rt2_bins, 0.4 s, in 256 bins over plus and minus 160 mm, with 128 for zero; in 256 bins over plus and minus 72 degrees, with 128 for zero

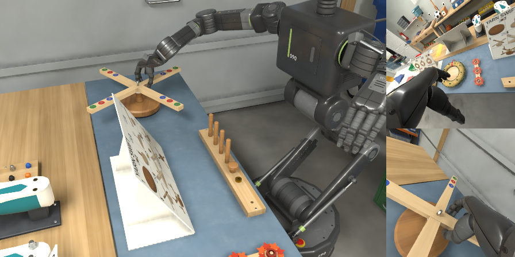R 511 -462 110, 13 -5 -99, 33 -94 9, 40, tips 15 19 124, 24 74 126, 7 74 125, -10 41 60, -22 40 54. L 362 464 384, 0 0 -100, -96 -29 0, 96, tips 15 12 123, 21 -106 124, 4 -106 125, -13 -107 122, -28 -104 102. Base. Camera 990 866 852, -39 -72 -58, -88 47 0

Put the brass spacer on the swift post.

0 129 128 146 128 128 128 148 128 128 128 128 128 128 128 129 128 128 128 129 127 128 129 128 128 128 128 128 128 0 128 128 128 128 128 128 128 128 128 128 128 128 128 128 128 128 128 128
